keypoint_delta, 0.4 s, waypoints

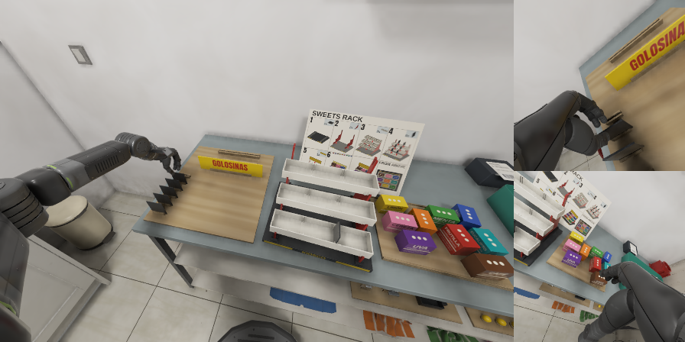R 490 320 37, 0 100 0, 38 0 92, 96, tips 15 -12 123, 21 106 124, 4 106 125, -13 107 122, -28 104 102. L -345 527 574, 0 100 0, -21 0 -98, 14, tips 15 -32 124, 23 -61 126, 6 -62 126, -10 -40 66, -21 -39 60. Base. Camera 612, 0 68 73, 100 0 0

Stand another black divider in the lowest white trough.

R500500500t500500500i500500500m500500500r500500500l500500500 L500524500498500495500500504t500500500i500500500m500500500r500500500l500500500 B500500500
